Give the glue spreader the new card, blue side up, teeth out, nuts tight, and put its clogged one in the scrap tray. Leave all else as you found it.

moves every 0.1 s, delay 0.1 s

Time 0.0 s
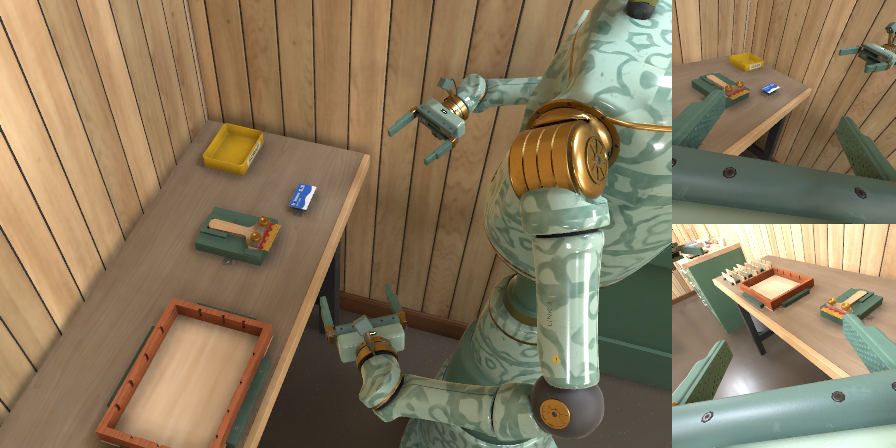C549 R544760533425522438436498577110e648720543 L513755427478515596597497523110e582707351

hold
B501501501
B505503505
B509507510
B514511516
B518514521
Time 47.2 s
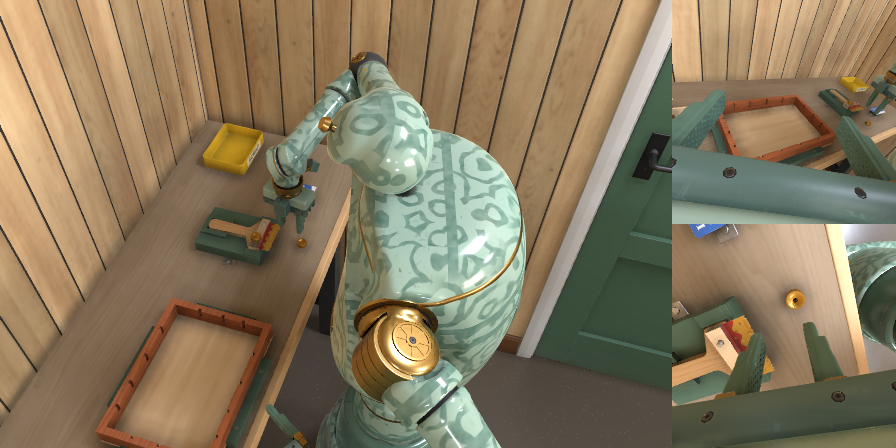C549 R474804509500600500575500434038e519734564 L466755360437515576576497564110e573736311

R479499495500550500500
R479499495500550501500
R479500495500550501500
R480500495500550500500
R483500496500549500500
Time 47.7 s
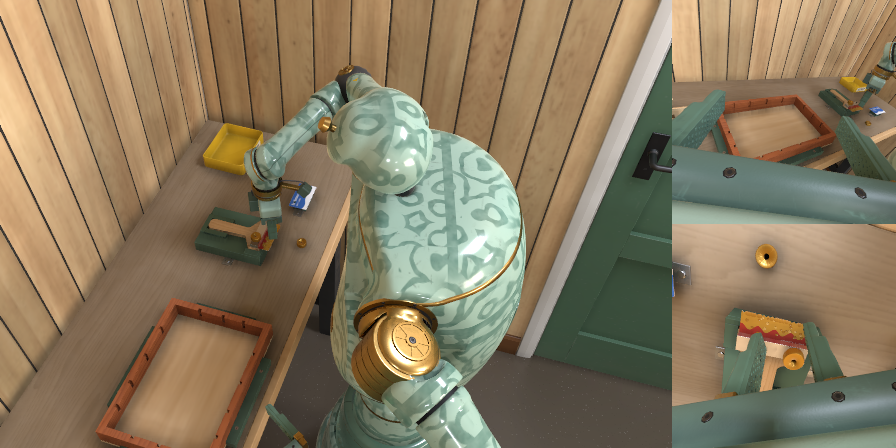C549 R464804507500600500500500400038e511740560 L466755360437515576576497564110e573736311

R486500497501550500500
R489500497501550500500
R491499498500550501500
R494499498500550501500
R496500499500547500500
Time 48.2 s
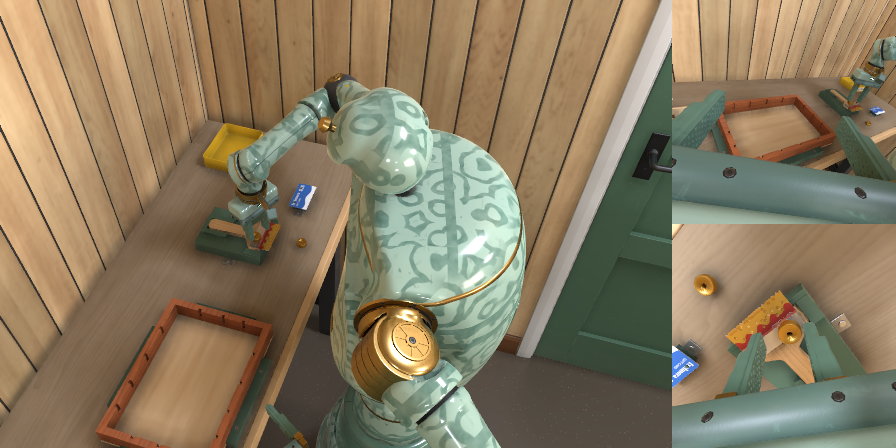C549 R457804505500600500420500441038e507742557 L466755360437515576576497564110e573736311

R498500500500529500500
hold
hold
hold
R500505500500500500496
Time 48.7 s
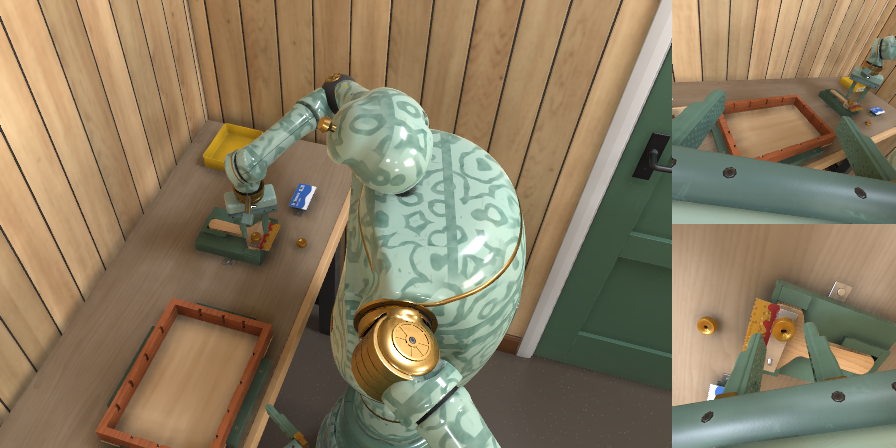C549 R456804505500600500404500472038e506742557 L466755360437515576576497564110e573736311

R500511500
R501513499
R501511500
R501507500
hold
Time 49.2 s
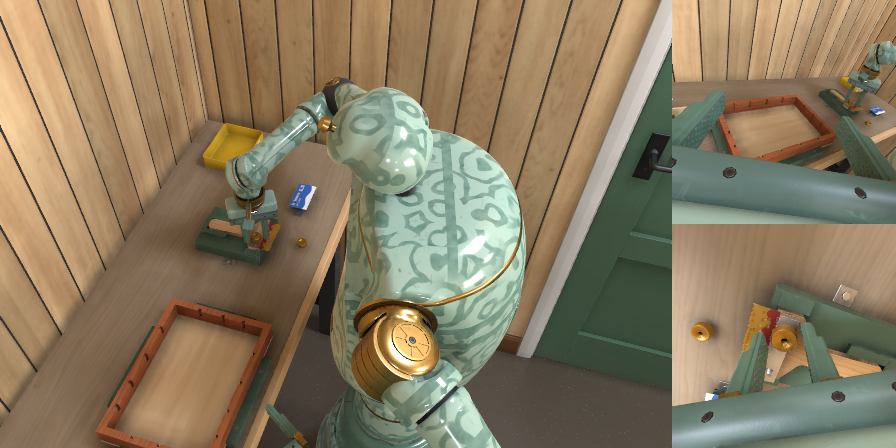C549 R456810505500600500404500472034e507744556 L466755360437515576576497564110e573736311

hold
R500499500500500500466
hold
hold
hold
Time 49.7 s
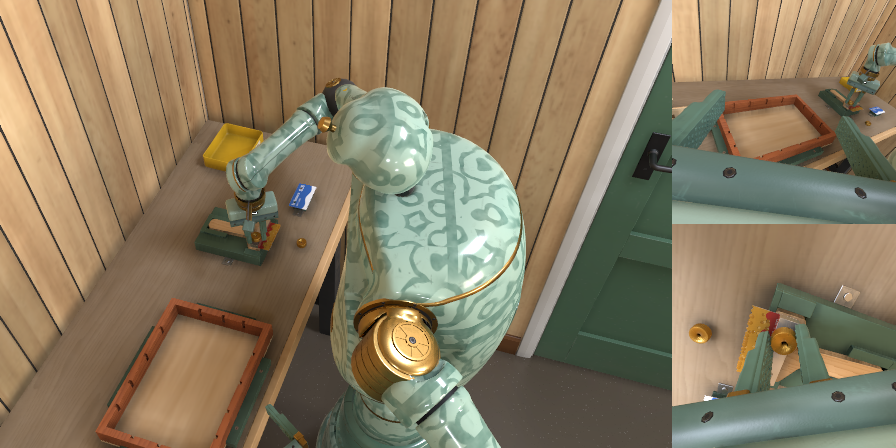C549 R456810505500600500404500472024e507744556 L466755360437515576576497564110e573736311

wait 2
R500499500500477500500
R500499500500454500500
R500499500500445500500
R500499500500444500500
R500499501500444500500
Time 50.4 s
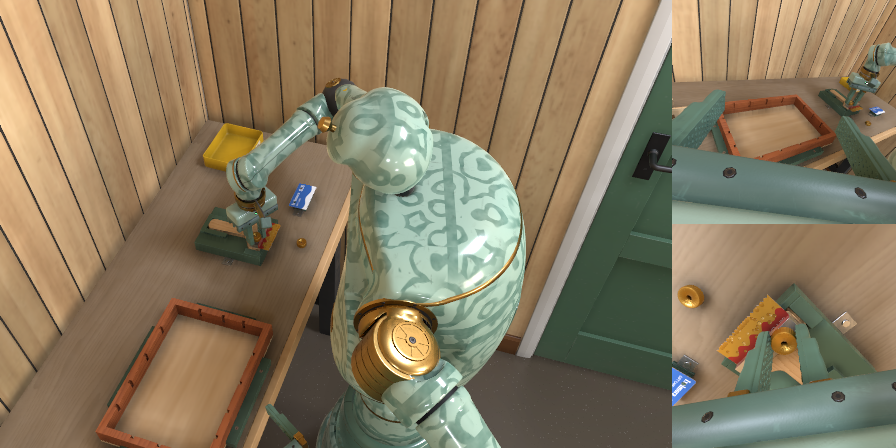C549 R456810505500600500449500414024e507744556 L466755360437515576576497564110e573736311

R500499501500445500500
R500500500500444500500
R501500500500444499500
R501499500500444499500
R500499501499444499500
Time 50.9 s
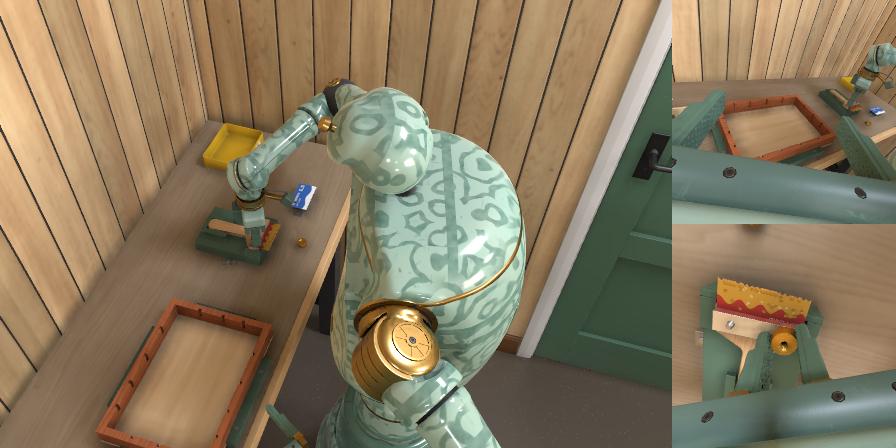C549 R456810505500600500540500408024e507744556 L466755360437515576576497564110e573736311

R500500501499445499500
R500500500500444500500
R500500500500444500500
R500500500500444499500
R500500500499445499500
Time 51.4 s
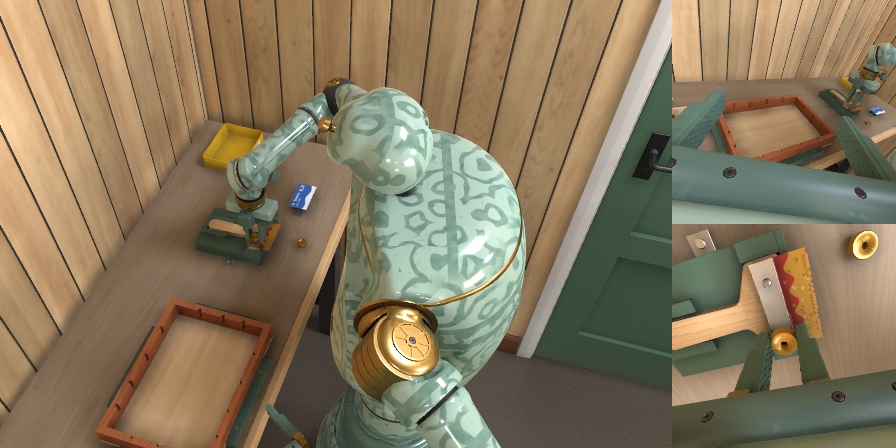C549 R456810505500600500600500498024e507744556 L466755360437515576576497564110e573736311

R500500500499444499500
R500500500500444499500
R500499500500444500500
R500499500500444500500
R500500500500445500500e501504499
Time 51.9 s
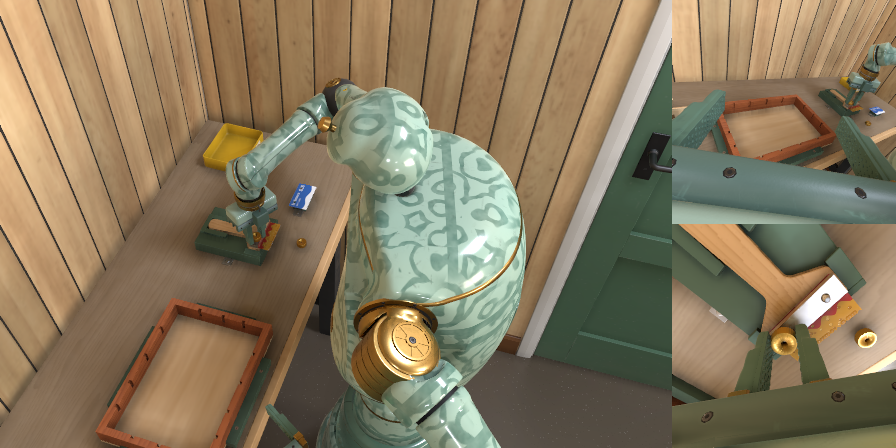C549 R456810505500600500560500580024e507744556 L466755360437515576576497564110e573736311

R500500500500444500500
R500499500500444499500
R500499500500445499500
R500499500499444500500
R500500500499444500500
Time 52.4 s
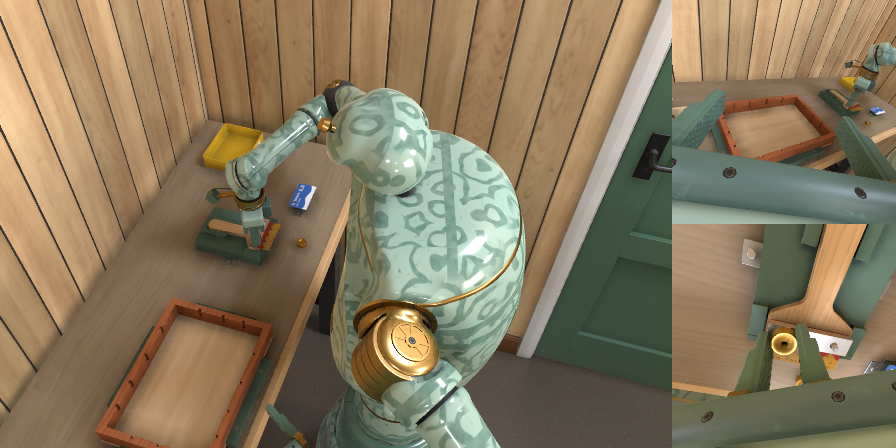C549 R456810505500600500462500592024e507745556 L466755360437515576576497564110e573736311

R501500500500448500510
R501500500500468500500
R500500500500488499500
hold
hold
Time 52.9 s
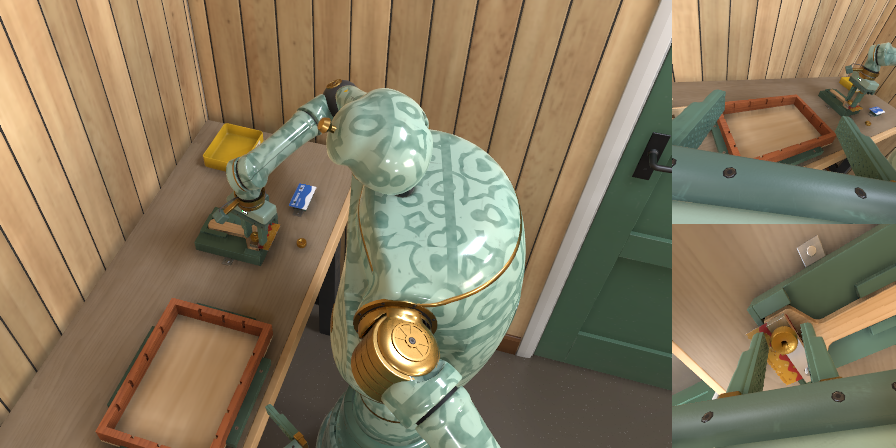C549 R456810505500600500416500554034e507745556 L466755360437515576576497564110e573736312

hold
R500499500500524501500
R500499500500547501500
R501500500500555500500
R501500500500555500500
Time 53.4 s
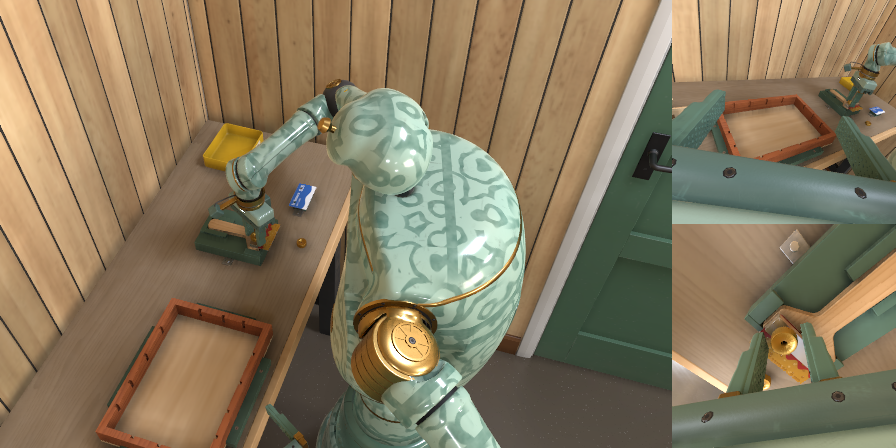C549 R456810505500600500447500585034e507745556 L466755360437515576576497564110e573736312

R500500500501555500500
R500499500501556500500
R500499500500556500500
R500500500500556500500
R501500500500556500500
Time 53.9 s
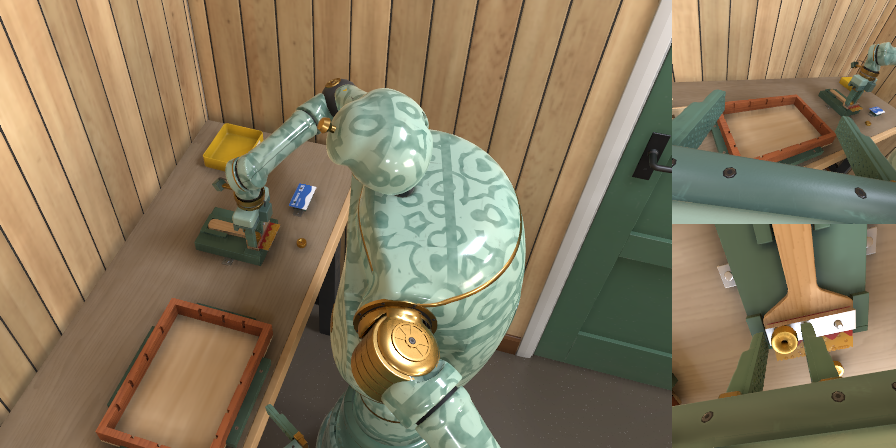C549 R456810505500600500547500588034e506744556 L466755360437515576576497564110e573736312

R501500500501556500500e502502499
R500500500501556500500
R500500500500555500500
R500500500500556500500
R500499500501555500500
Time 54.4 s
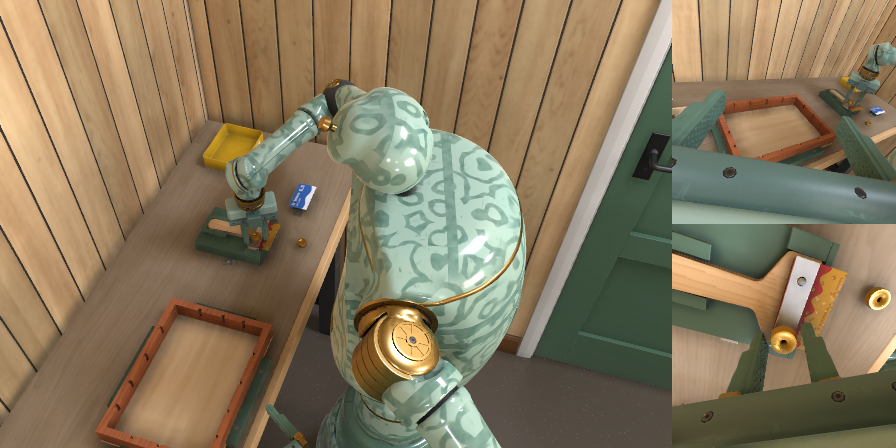C549 R456810505500600500600500504034e507744556 L466755360437515576576497564110e573736312

R500499500501556500500
R500500500500555500500
R501500500500556500500
R501500500501556500500
R500499500501556500500
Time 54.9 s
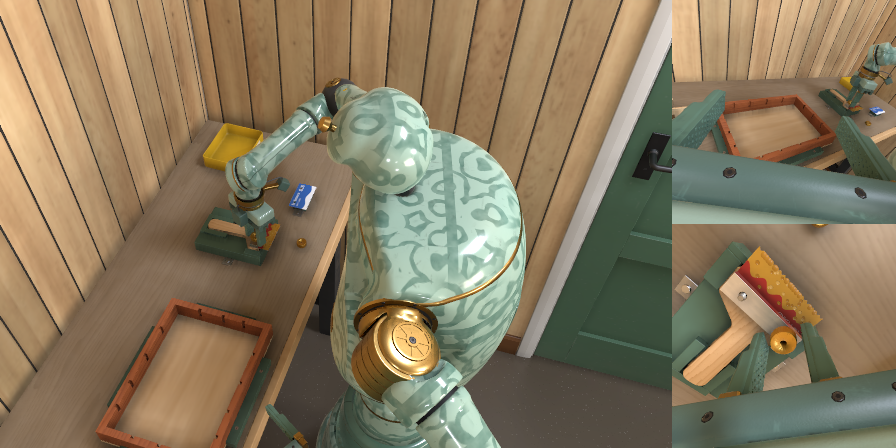C549 R456810505500600500554500416034e506744556 L466755360437515576576497564110e573736311

R500499500500556501500
R500500500500556501500
R501500500500556500500
R500500500500556500500
R500500500500555500500
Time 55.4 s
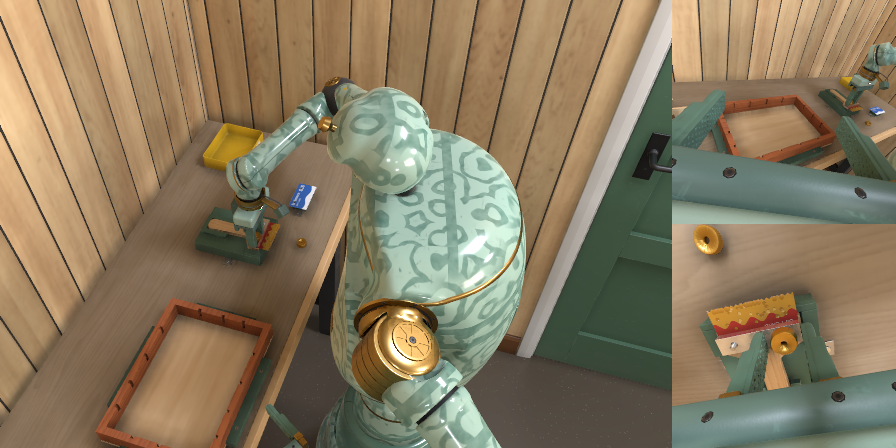C549 R456810505500600500454500411034e506743556 L466755360437515576576497564110e573736311

R500500500500555500500
R500499500500552500500
R500499500500533500500
R500500500500512500500
hold
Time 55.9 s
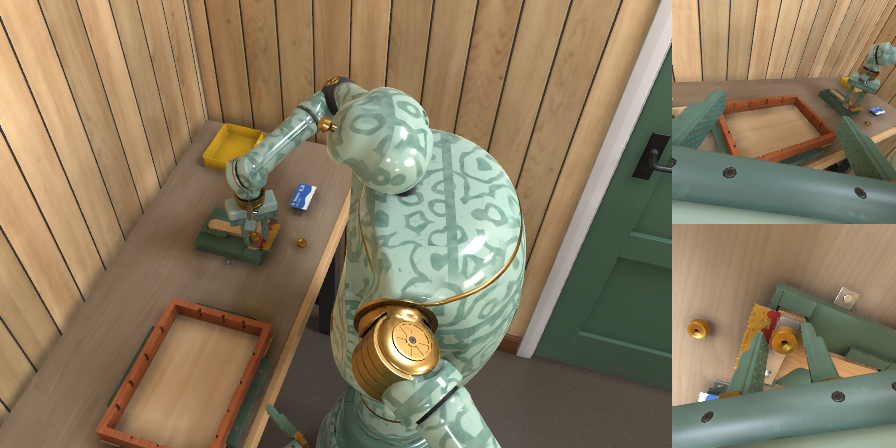C549 R456810505501600500404500473034e506743557 L466755360437515576576497564110e573736311

R500500500500500500466
hold
hold
hold
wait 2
R501499500500476500500e502503500
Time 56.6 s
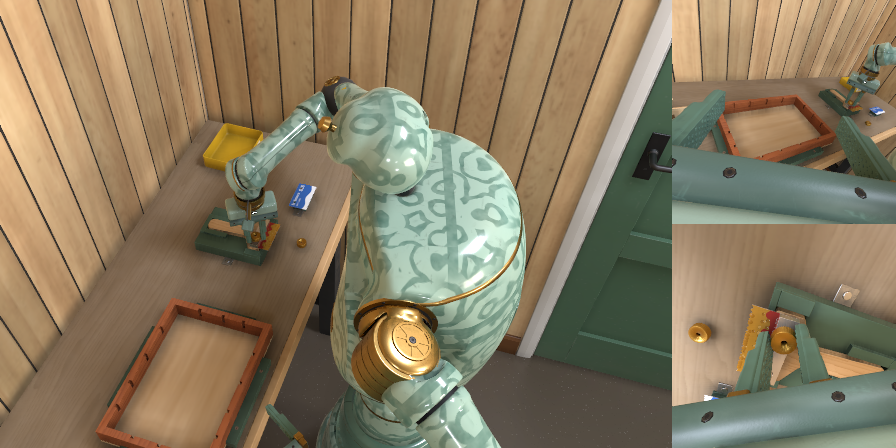C549 R456810505501600500404500473024e506743556 L466755360437515576576497564110e573736311

R501499500500453500500
R500499500500445500500
R500499500500445500500
R500499500500445500500
R500499500500445500500
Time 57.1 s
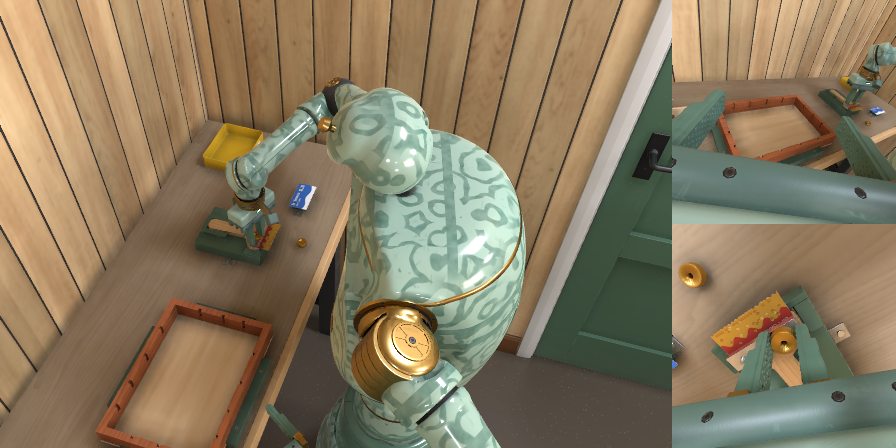C549 R456810505500600500458500409024e506744556 L466755360437515576576497564110e573736311

R500499500500444500500
R501500500500444500500
R501500500500444499500
R500499500500444499500
R500499500499444499500
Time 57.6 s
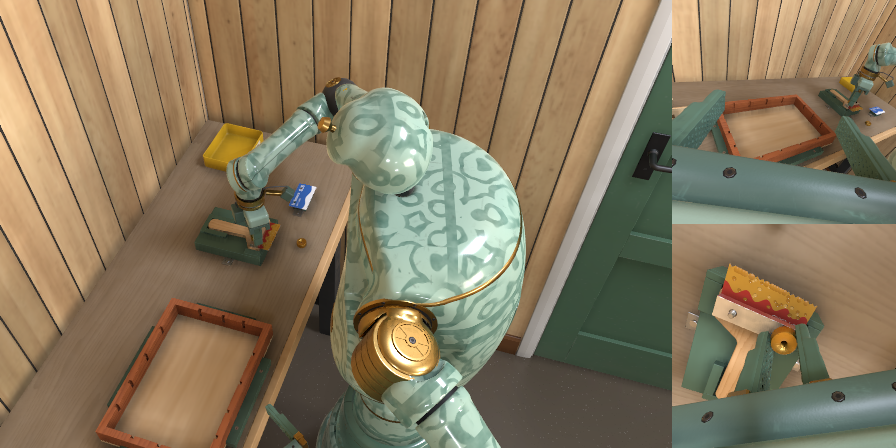C549 R456810505500600500558500418024e506744556 L466755360437515576576497564110e573736311

R500500500499444500500
R501500500500445500500
R501500500500444499500
R500499500500444499500
R500499500500445499500
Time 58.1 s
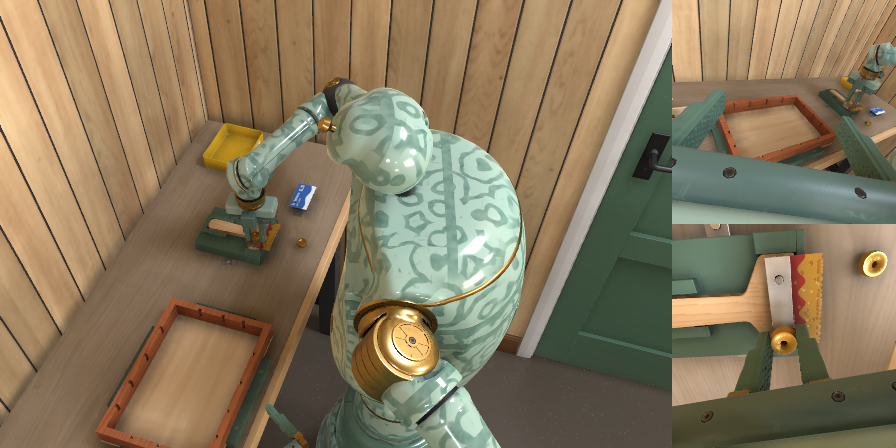C549 R456810505500600500600500509024e507744556 L466755360437515576576497564110e573736311

R500500500499445499500
R500500500499444500500
R500500500500444500500e502503499
R500499500500444500500
R501499500500444500500
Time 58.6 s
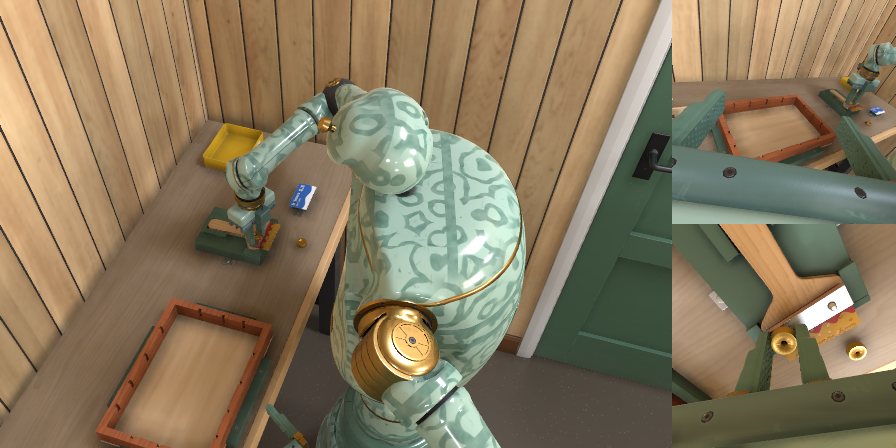C549 R456810505500600500543500590024e507745556 L466755360437515576576497564110e573736311

R501499500500445500500
R500499500500444500500
R500499500500444500500
R500499500500444500500
R500499500500448499510
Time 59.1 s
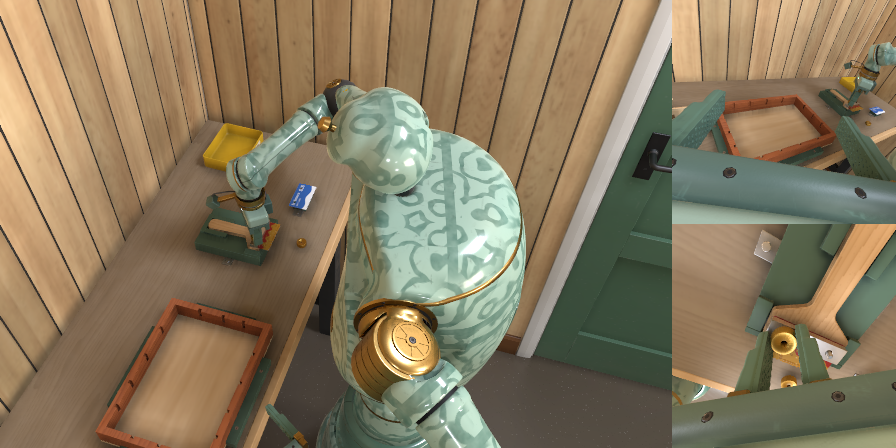C549 R456810505500600500435500576024e507744556 L466755360437515576576497564110e573736311

R500499500500468499500
R500500500499489500500
hold
R501500501500500500500
hold
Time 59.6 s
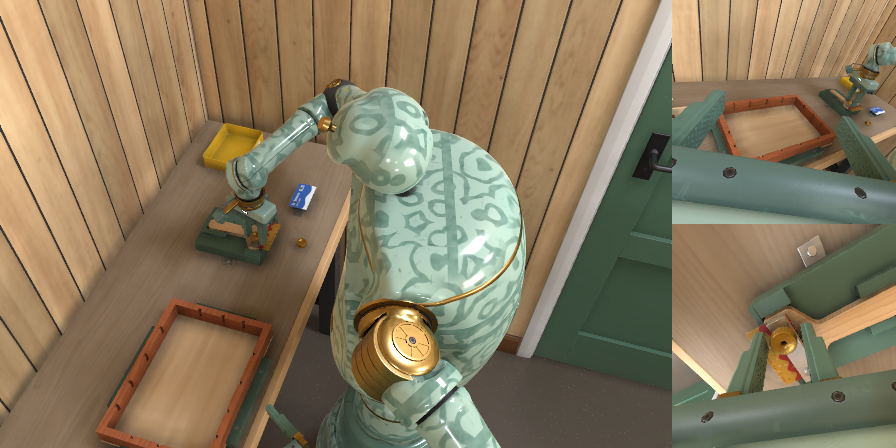C549 R456810505500600500416500554034e507744556 L466755360437515576576497564110e573736311

R500499500
hold
hold
R500500500500523500500
R500500500500547500500
R500500500501555500500
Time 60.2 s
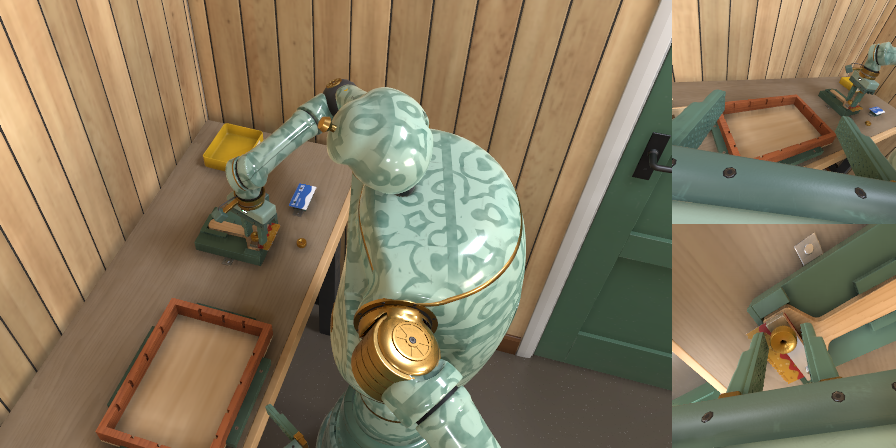C549 R456809505500600500431501572034e507744556 L466755360437515576576497564110e573736311

R500500500501555500500
R500500500500556501500e502502500
R501499500500556501500
R501499500501555500500
R500500500501555500500
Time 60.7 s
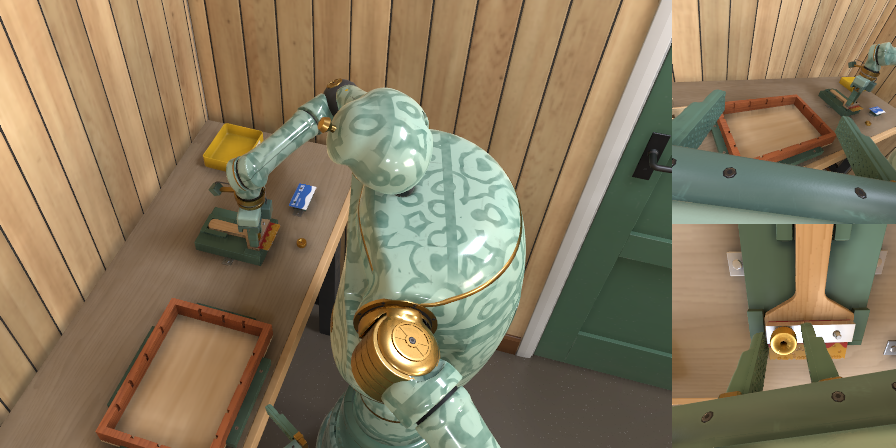C549 R456809505500600500537500593034e507744556 L466755360437515576576497564110e573736311

R500500499500556500500
R500500500500556500500
R500500500500556500500
R500499500500556500500
R500499500501556500500
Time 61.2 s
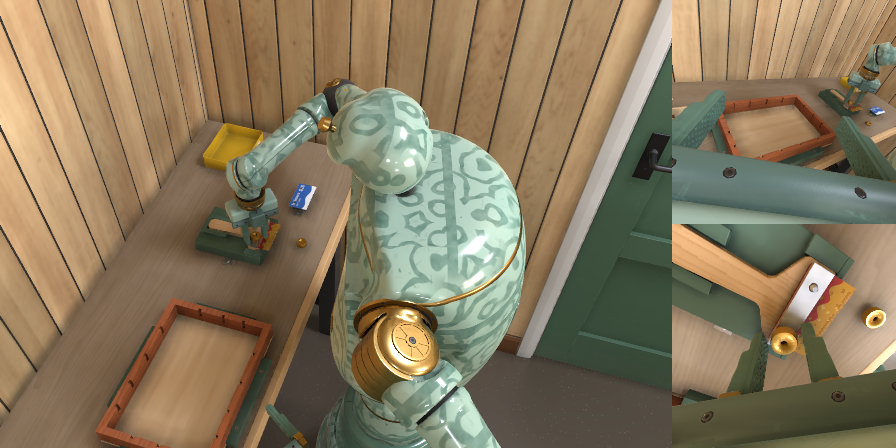C549 R456809505500600500599500514034e507744556 L466755360437515576576497564110e573736311

R500500500501556500500
R501500500500555500500
R501500500500555500500
R500500500500556500500
R500500500500556500500
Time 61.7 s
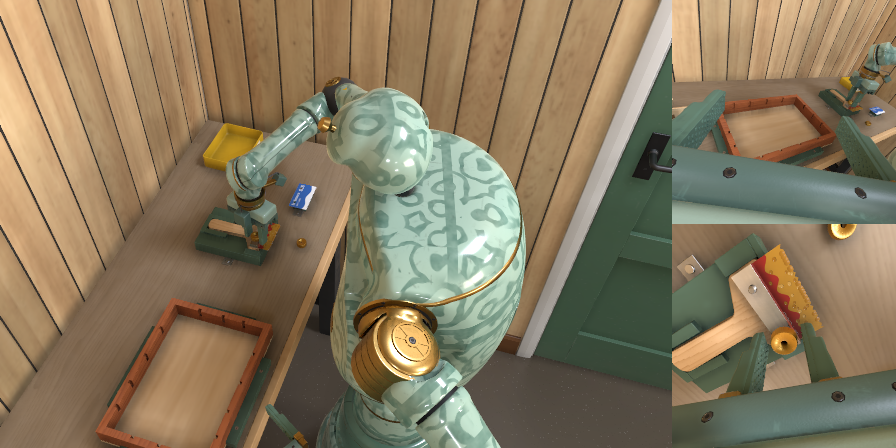C549 R456809505500600500570500428034e506743556 L466755360437515576576497564110e573736311

R500499500501555500500
R500499500501555500500
R500500500500555501500e502503499
R500500500500556501500
R501500500500556500500
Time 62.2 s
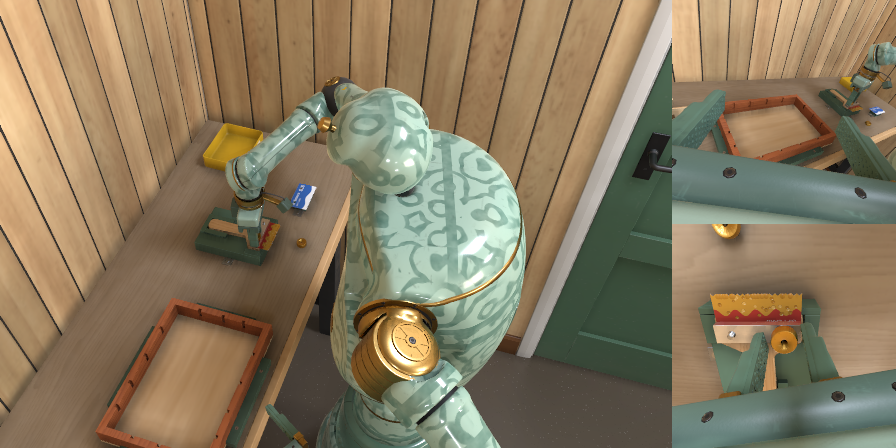C549 R456810505500600500473500404034e507744556 L466755360437515576576497564110e573736311

R500499500500555500500
R500499500500556500500
R500500500500552500500
R500500500500533500500
hold
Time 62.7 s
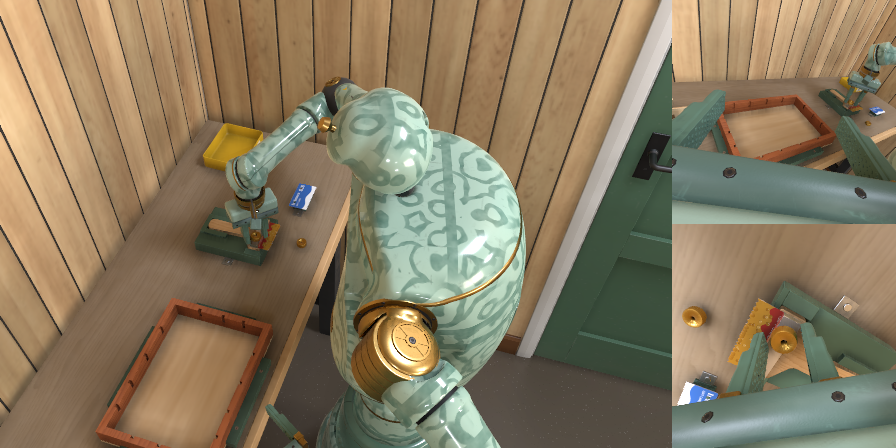C549 R456809505500600500404500471034e506743557 L466755360437515576576497564110e573736311

hold
R501500500500500500466
hold
hold
hold
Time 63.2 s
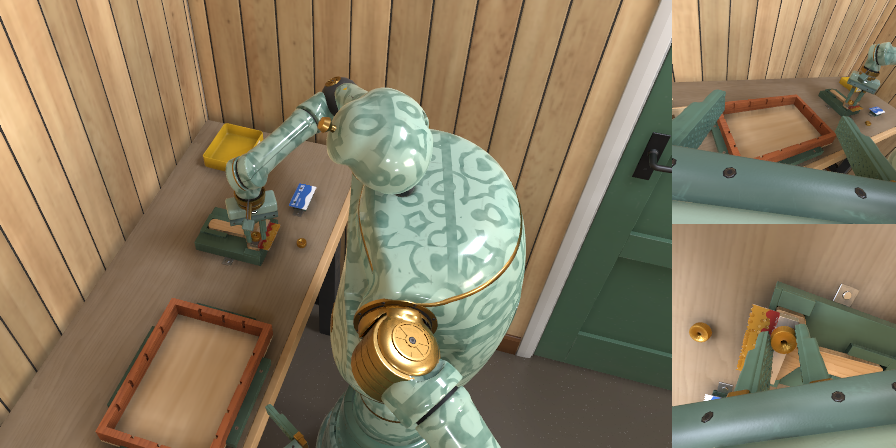C549 R456809505500600500404500472024e506743557 L466755360437515576576497564110e573736311

R500500500
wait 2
R500500500500477500500
R500500500500453500500
R500500500500444500500
R500500500500445500500
R500500500500445500500
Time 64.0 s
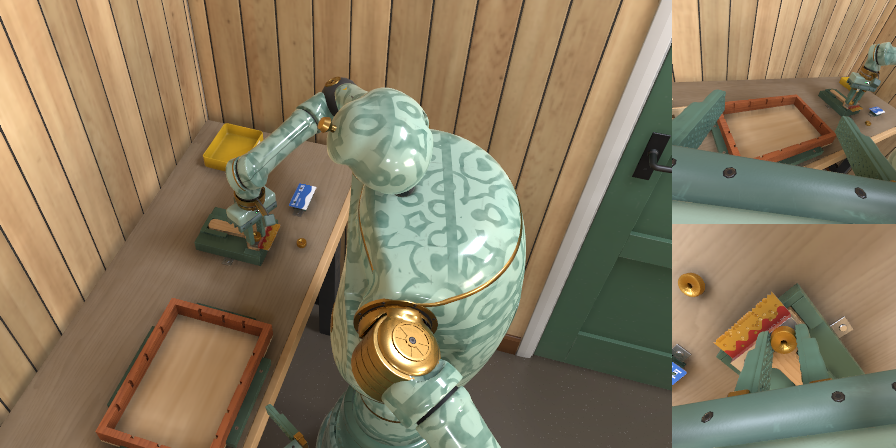C549 R456809505500600500449500414024e506743556 L466755360437515576576497564110e573736311

R500500500499445500500
R500500500499444500500
R500500500500444499500
R500500500500445499500
R500500500499444500500
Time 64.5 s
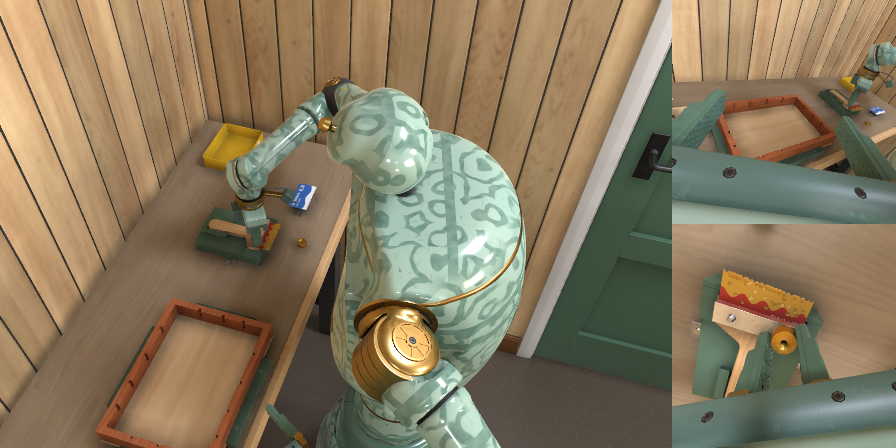C549 R456809505500600500549500413024e506743556 L466755360437515576576497564110e573736311

R501500500499444500500
R501500500500444499500
R500500500500444499500
R500500500499444499500
R500500500499444499500e502503499
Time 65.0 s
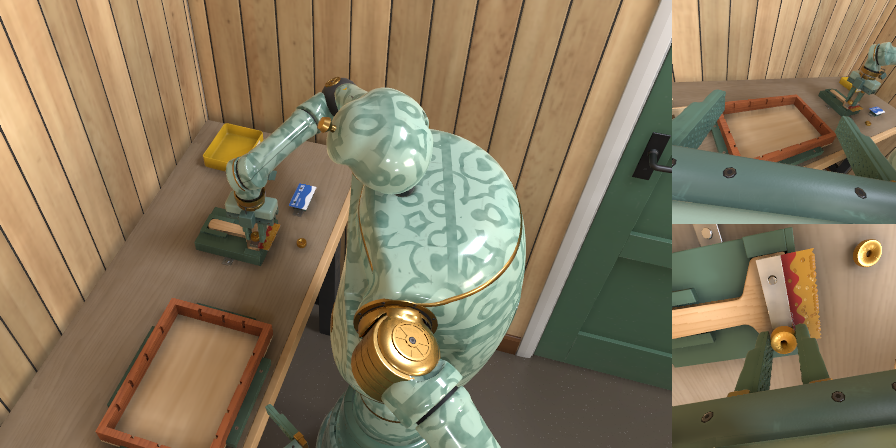C549 R456809505500600500600500509024e506743556 L466755360437515576576497564110e573736311

R500500500500444500500
R500500500500444500500
R500500500500444499500
R500500500500445499500
R500500500499445500500
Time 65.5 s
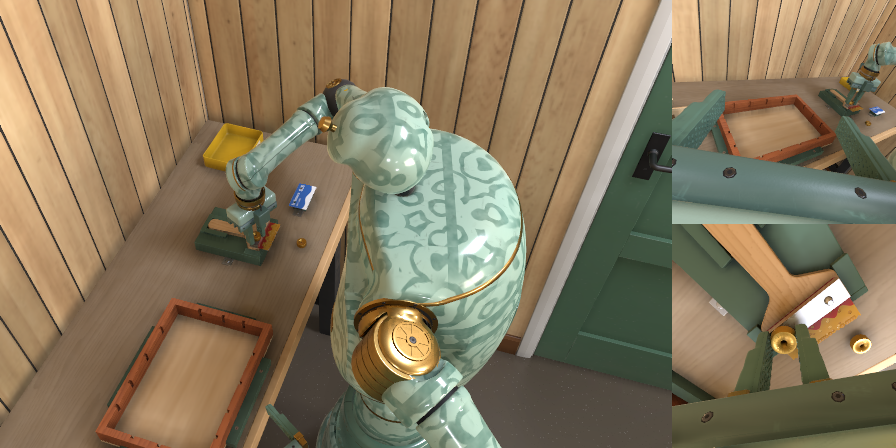C549 R456809505500600500552500586024e507744556 L466755360437515576576497564110e573736312

R500500500499445500500
R500500501500444500500
R500500500500444499500
R500500500500444499500
R500500500499444500500
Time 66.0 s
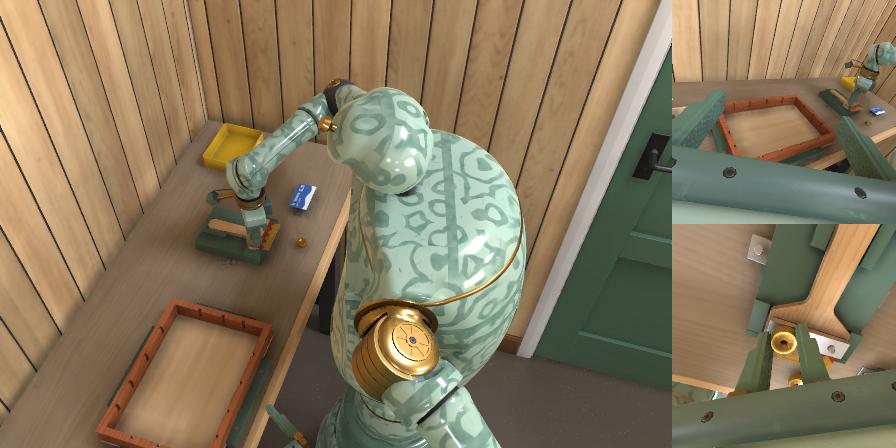C549 R456809505500600500444500583024e507744556 L466755360437515576576497564110e573736311

R500500500499448500510
R501500500500467499500
hold
R500499500500498500500
hold
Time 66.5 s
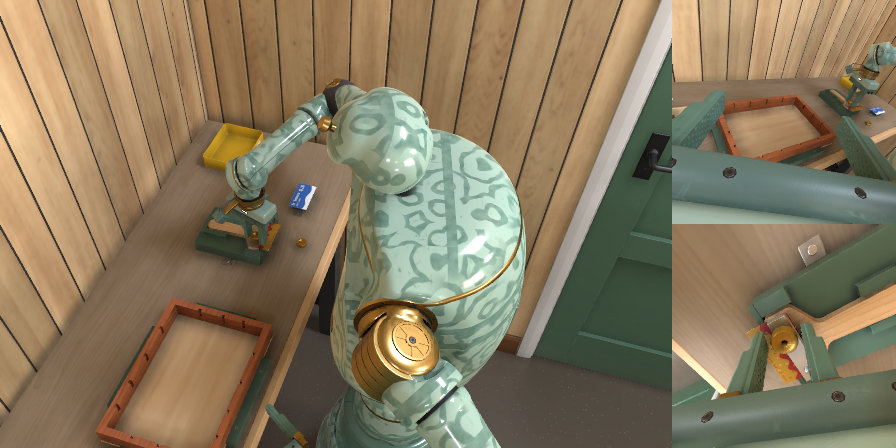C549 R456809505500600500416500554034e507744556 L466755360437515576576497564110e573736311

hold
hold
R500500500500524500500
R500500500500547500500
R500500500500555500500e501503500
R500500500500556500500
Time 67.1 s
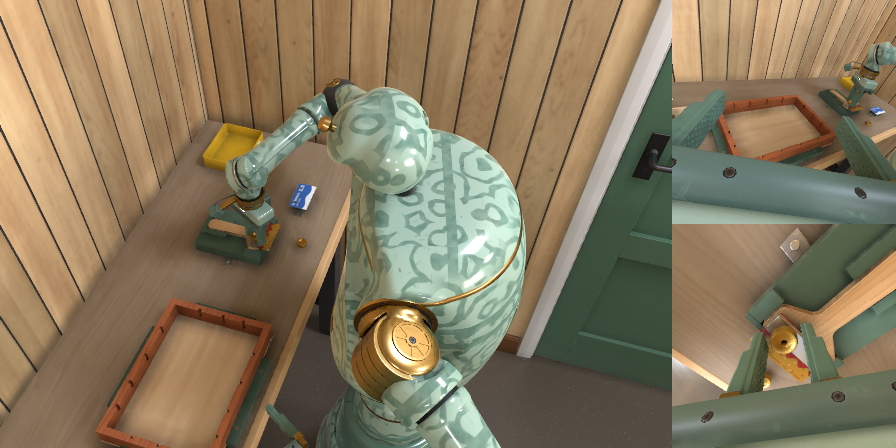C549 R456809505500600500447500585034e507745556 L466755360437515576576497564110e573736311

R500500500501556500500
R500499500501555500500
R501500500501555501500
R501500500501556501500
R500500500500556500500
